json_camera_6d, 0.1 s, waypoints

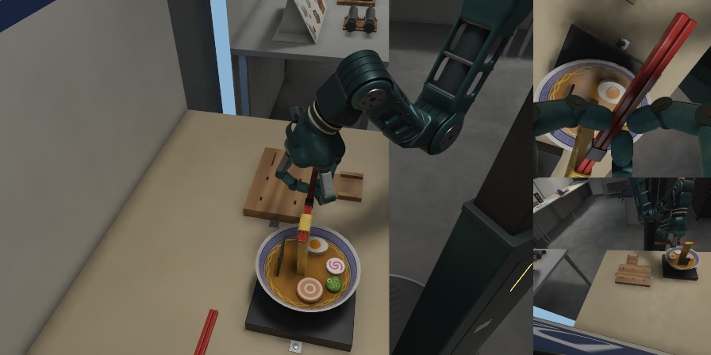R 90 29 715, 10 74 67, 97 8 -23, 13, tips 0 -18 134, 11 7 134, -12 7 134. Base. Camera 729, -2 -73 -69
{"arm": {"position": [0.090, 0.029, 0.715], "rotation": [0.225, -0.669, 0.708, 0.969, 0.080, -0.232], "gripper": 0.013, "thumb": [0.000, -0.018, 0.134], "index": [0.011, 0.007, 0.134], "middle": [-0.012, 0.007, 0.134]}, "base": [0.000, 0.000, 0.000]}

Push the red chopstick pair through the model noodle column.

{"arm": {"position": [0.086, 0.037, 0.703], "rotation": [0.226, -0.667, 0.710, 0.969, 0.081, -0.232], "gripper": 0.000, "thumb": [0.000, -0.011, 0.131], "index": [0.010, 0.001, 0.131], "middle": [-0.011, 0.001, 0.132]}, "base": [0.000, 0.000, 0.000]}
